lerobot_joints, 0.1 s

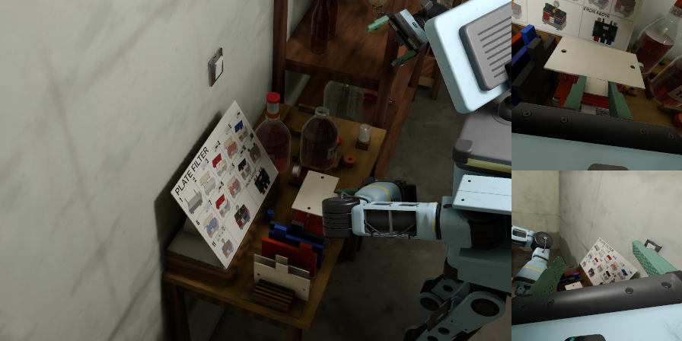R joints 59 59 -13 130 -79 47 -26, 393 -170 578, 47 88 -7, 81 -40 43, 110. L joints 82 9 -122 115 3 -107 -55, 408 33 147, 91 6 -40, 8 -100 2, 35. Torso joints 510. Base. Camera 67 1290 1544, 31 -64 -71, -90 -44 0
{"right_j1.pos": 58.7, "right_j2.pos": 58.6, "right_j3.pos": -13.3, "right_j4.pos": 130.1, "right_j5.pos": -78.9, "right_j6.pos": 47.4, "right_j7.pos": -25.8, "right_grip.pos": 100, "left_j1.pos": 82.2, "left_j2.pos": 9.1, "left_j3.pos": -122.0, "left_j4.pos": 115.3, "left_j5.pos": 2.8, "left_j6.pos": -107.3, "left_j7.pos": -55.1, "left_grip.pos": 32, "t1.pos": 510.2, "forward.pos": 0.0, "left.pos": 0.0, "turn_left.pos": 0.0}

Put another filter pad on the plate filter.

{"right_j1.pos": 58.7, "right_j2.pos": 58.6, "right_j3.pos": -13.3, "right_j4.pos": 130.1, "right_j5.pos": -78.9, "right_j6.pos": 47.3, "right_j7.pos": -25.8, "right_grip.pos": 100, "left_j1.pos": 81.8, "left_j2.pos": 8.5, "left_j3.pos": -122.7, "left_j4.pos": 114.4, "left_j5.pos": 2.2, "left_j6.pos": -107.3, "left_j7.pos": -55.2, "left_grip.pos": 27, "t1.pos": 510.2, "forward.pos": 0.0, "left.pos": 0.0, "turn_left.pos": 0.0}
